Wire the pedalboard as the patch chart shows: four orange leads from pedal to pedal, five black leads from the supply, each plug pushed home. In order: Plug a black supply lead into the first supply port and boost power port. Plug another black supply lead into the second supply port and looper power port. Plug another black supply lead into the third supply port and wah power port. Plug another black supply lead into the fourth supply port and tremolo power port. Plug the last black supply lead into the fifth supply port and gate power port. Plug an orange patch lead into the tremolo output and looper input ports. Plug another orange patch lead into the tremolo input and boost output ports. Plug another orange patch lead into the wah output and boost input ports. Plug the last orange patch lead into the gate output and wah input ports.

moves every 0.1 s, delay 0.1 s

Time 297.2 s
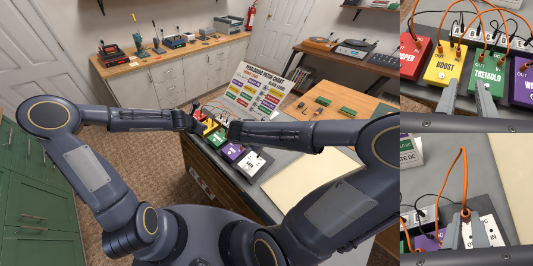C550 R569629341564570532546499411013e574538279 L505628372546571554576500436025e416553305

R496533494 L497499502
R498527497
R500520498
R500511499
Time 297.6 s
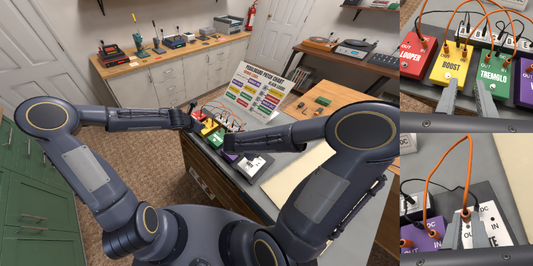C550 R568641340564570532546499411013e571542287 L504628373545571554577500436025e416553305

hold
hold
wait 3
L501499499
L502499499
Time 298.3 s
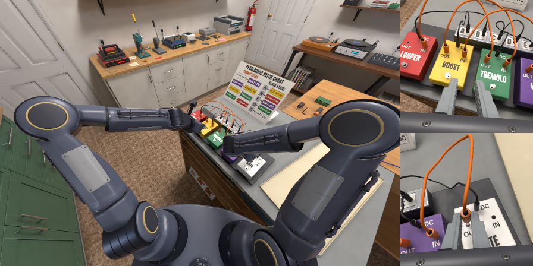C550 R568642340563570532546499411013e571542288 L504628373545571554577500436025e416553305

hold
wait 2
R500501499
R500504499
R500505499
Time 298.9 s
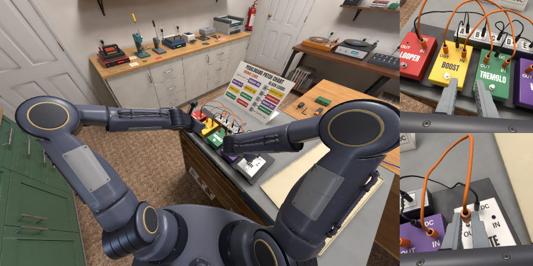C550 R568643340563570532546499411013e570542289 L504628373545571554577500436025e416553306

R500505499
R500505498
R501506498
R500509499
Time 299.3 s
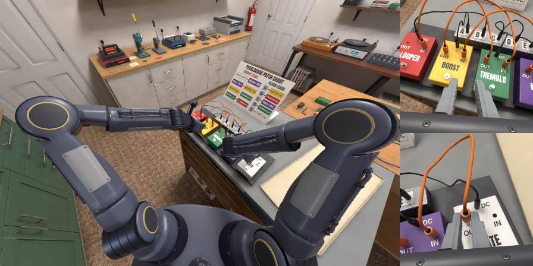C550 R568645340563570532546499411013e570543291 L504628373545571554577500436025e416553305

R500511499
R499512498
R499514498
R499515498
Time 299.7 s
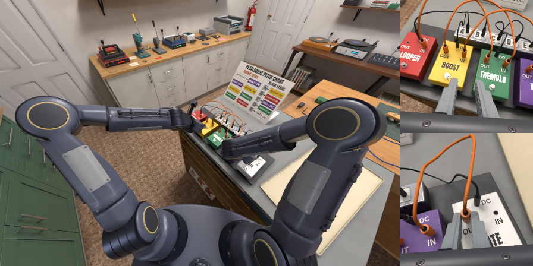C550 R568649340564569533546499411013e568546295 L504628373545571554577500436025e416553306

R499516498
R499513498
hold
R500502498
